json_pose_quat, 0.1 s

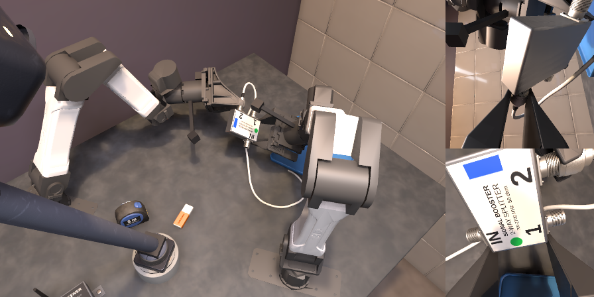R 366 -138 87, 31 60 -74, 92 2 40, 59. L 387 -82 152, 24 -96 13, 43 -2 -90, 19. Camera -240 -221 783, 60 17 -78, 28 -96 0
{"right": {"position": [0.366, -0.138, 0.087], "rotation": [0.080, -0.607, -0.708, -0.352], "gripper": 0.059}, "left": {"position": [0.387, -0.082, 0.152], "rotation": [0.248, 0.061, 0.656, -0.710], "gripper": 0.019}}

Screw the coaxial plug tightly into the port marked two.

{"right": {"position": [0.367, -0.138, 0.088], "rotation": [0.080, -0.610, -0.705, -0.353], "gripper": 0.049}, "left": {"position": [0.389, -0.082, 0.153], "rotation": [0.241, 0.066, 0.651, -0.717], "gripper": 0.009}}
